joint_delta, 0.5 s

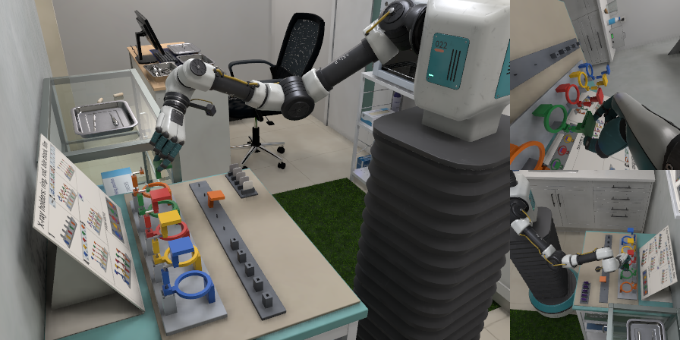R joints 38 32 75 66 -80 -95, 617 -371 192, 58 -6 -81, 16 99 4, 21, tips 16 21 124, 15 69 126, 7 45 63, -10 42 56, -22 42 51. Torso joints 448. Base. Camera 916 563 686, -46 -75 -48, -85 53 -1

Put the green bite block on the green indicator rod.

R589445388441499460485t501515497i501486496m500500500r500499500l501500500 B500500500
